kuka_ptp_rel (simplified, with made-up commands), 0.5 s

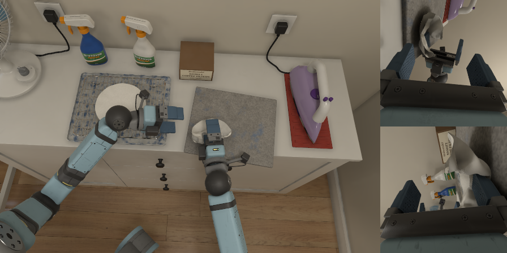R joints 39 -5 -58 78 6 -20 -65, 629 243 873, 61 78 -9, -6 -7 -100, 93. L joints 2 23 10 119 67 -58 -125, 560 337 900, 76 -59 -26, 20 -16 97, 94. Torso joints 215. Camera 327 54 1703, 29 27 -92, 73 -68 3

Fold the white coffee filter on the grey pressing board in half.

R: PTP_REL {A1 6.95, A2 6.22, A3 -2.66, A4 9.30, A5 10.49, A6 -14.10, A7 0.54}
R: GRIP(94.0)
L: PTP_REL {A1 -0.09, A2 -0.01, A3 0.02, A4 0.03, A5 0.02, A6 0.06, A7 -0.07}
